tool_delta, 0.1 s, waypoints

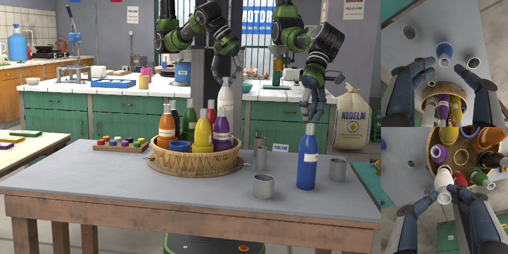R 126 152 1403, 0 100 0, -93 0 37, 15, tips 0 -19 145, 12 12 147, -12 14 146. L 356 228 1142, 0 100 0, -66 0 -76, 36, tips 0 27 145, 12 -26 147, -12 -26 147. Base. Camera 1210, 0 23 97, 100 -1 0

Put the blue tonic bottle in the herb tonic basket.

R500500498501500500485t500513496i500487495m500487494 L500500500500500501501t500500500i500500500m500500500 B500500500
